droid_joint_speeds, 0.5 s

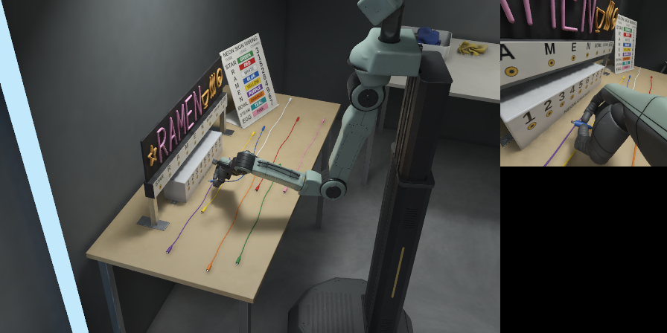R joints -2 5 106 -38 -83 92, 621 -106 914, 47 1 -88, 8 -100 3, 0, tips 23 43 129, 25 67 131, 8 54 76, -14 52 68. Torso joints 705. Base. Camera 323 1687 2305, 7 -81 -59, -100 -9 0

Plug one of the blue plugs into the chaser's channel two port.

[-0.19, 0.30, -0.36, -0.27, -0.47, 0.60, 1.00, 0.000, 0.000, 0.000, 0.000, 0.000, 0.000, 0.000, 0.000, 0.000, 0.000, 0.000, 0.000, 0.000, 0.000, 0.000, 0.000]
